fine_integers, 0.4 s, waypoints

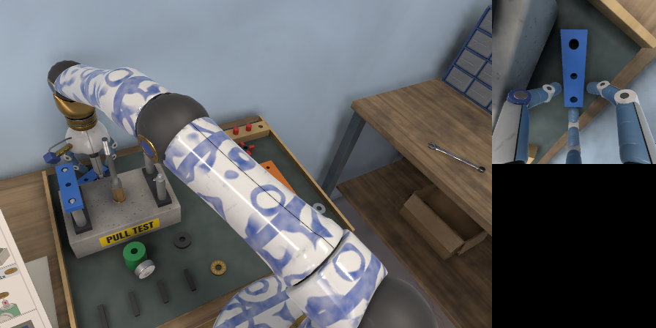R 663 222 807, 0 0 -100, 100 3 0, 46, tips 0 -31 146, 27 15 147, -27 15 147. Base. Camera 42 229 1453, 56 -40 -73, -47 -88 11
66337,22198,80678,21844,22578,-31,4580,0,-3068,14630,2691,1549,14662,-2719,1482,14667,0,0,0

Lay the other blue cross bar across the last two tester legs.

66309,22189,80488,21851,22598,-83,453,0,-1294,14048,427,220,13691,-449,236,13676,2,1,0
